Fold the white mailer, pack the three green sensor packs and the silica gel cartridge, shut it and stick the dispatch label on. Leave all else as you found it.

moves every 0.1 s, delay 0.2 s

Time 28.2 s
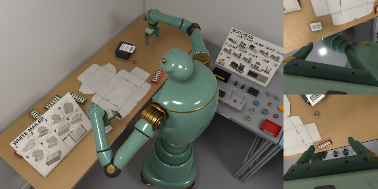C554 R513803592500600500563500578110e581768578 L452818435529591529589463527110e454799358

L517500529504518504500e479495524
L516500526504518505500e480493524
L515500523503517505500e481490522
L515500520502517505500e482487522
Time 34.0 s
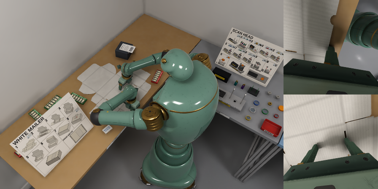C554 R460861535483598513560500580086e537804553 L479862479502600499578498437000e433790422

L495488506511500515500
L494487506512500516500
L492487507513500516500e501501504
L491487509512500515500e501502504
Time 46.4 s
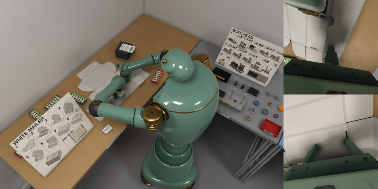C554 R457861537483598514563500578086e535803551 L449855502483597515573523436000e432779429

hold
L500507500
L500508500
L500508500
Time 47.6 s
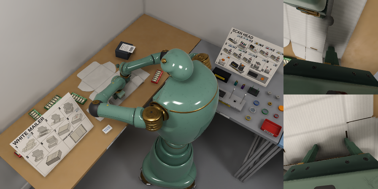C554 R457861537483598514563500578086e535803551 L449856502483597515573523436000e432779429

L501507499
L501509499
hold
hold
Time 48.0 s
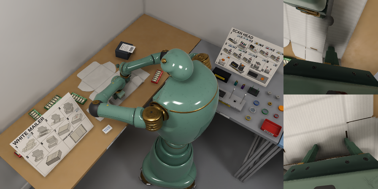C554 R457861537483598514563500578086e535803551 L449856503482597516573523436000e432780429

L502507498
hold
hold
hold
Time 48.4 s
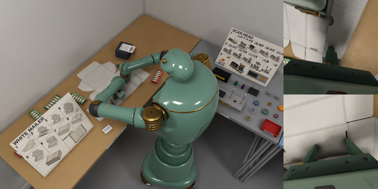C554 R457861537483598514563500578086e535803551 L448856503482597516573524436000e433780429

L502508498
L502509498
L502509498
hold
hold
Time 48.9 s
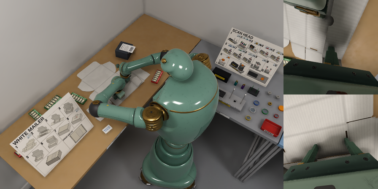C554 R457861537483598514563500578086e535803551 L448857503482597516573524436000e433780429

hold
hold
L504499494499492496500
L506489490499485494500
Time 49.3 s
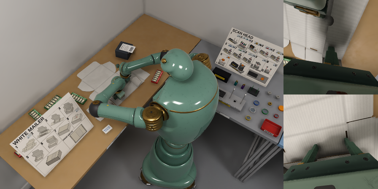C554 R457861537483598514563500578086e535803551 L448857503482597516573524436000e433780429

L506481488499481494500
L504478488499481494500
L501480491500481495500
L497483493500481496500
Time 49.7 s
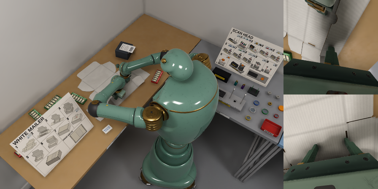C554 R457861537483598514563500578086e535803551 L450851499486598512586518452000e431775427

L496484493500481496500
L494486494500481496500
L490490495499481497500
L485494497499481497500
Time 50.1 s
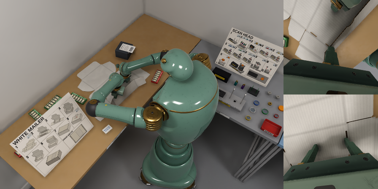C554 R457861537483598514563500578086e535803551 L449844496489599509597513477000e430770424

L479500499499482497500
L473505501499482498500
L469509502499481498500
L467510503500481499500
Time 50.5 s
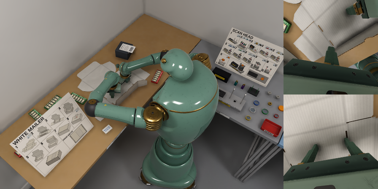C554 R457861537484598514563500578086e535803551 L442842495491599506600508504000e430769423

L468509503500482499500
L468509503499482499500
L468510503499481499500
L468510503499481499500
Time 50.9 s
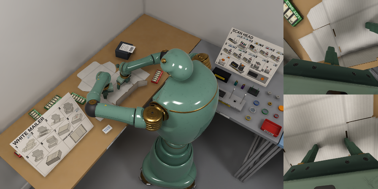C554 R457861537484598514563500578086e535803551 L429846496493600503595506530000e430771425

L468509503500481499500
L468509503500482499500
L468510503500482499500
L469512503499482499500
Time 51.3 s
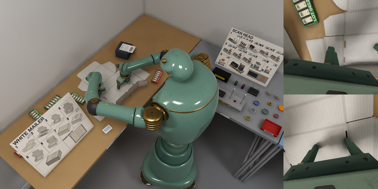C554 R457861537484598514563500578086e535803551 L415850498495600500583505555000e432775430

L473519503499485499500
L481525502500489500500
L489525501500494501500
L496520501
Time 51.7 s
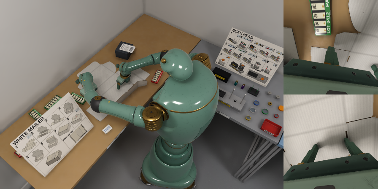C554 R457861537484598514563500578086e535803551 L404856500498600498568503573000e437781439

L499511501
hold
hold
L501502504500502500500
